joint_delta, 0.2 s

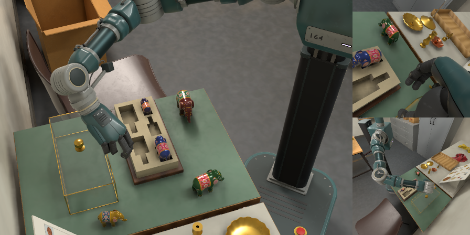R joints 54 68 -57 70 115 -81 -80, 500 -396 117, -8 2 -100, 25 97 0, 41, tips 15 19 124, 24 75 126, 6 75 125, -10 40 66, -21 39 60. Torso joints 704. Base. Camera 1125 87 1079, -60 -30 -74, -45 90 0

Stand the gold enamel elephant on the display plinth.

R512476505484472554580501t500500500i500499500m500500500r500500500l500500500
